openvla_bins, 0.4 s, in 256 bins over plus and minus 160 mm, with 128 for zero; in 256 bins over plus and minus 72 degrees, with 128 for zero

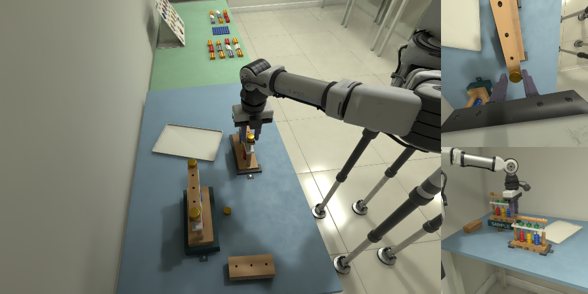R 95 -33 757, 3 65 76, 99 -13 8, 31. Base. Camera 1521, -4 -67 -75

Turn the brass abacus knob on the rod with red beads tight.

128 128 128 128 128 128 34 128 128 128
